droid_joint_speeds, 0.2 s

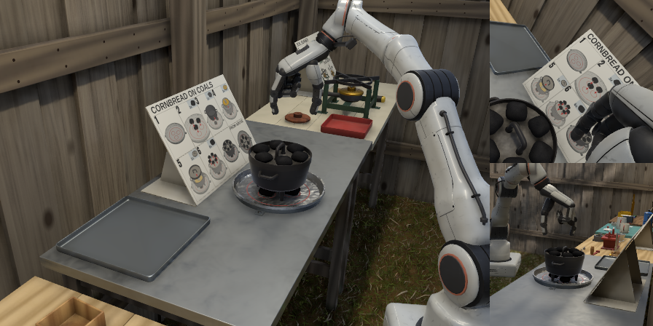R joints 70 38 42 0 112 -112, 405 -569 233, 0 -1 -100, 99 16 0, 60, tips 21 11 177, 21 122 178, 9 62 105, -14 57 93, -30 56 84. Torso joints 339. Base. Camera 428 708 638, 8 -90 -42, -99 -10 2

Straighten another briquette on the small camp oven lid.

done
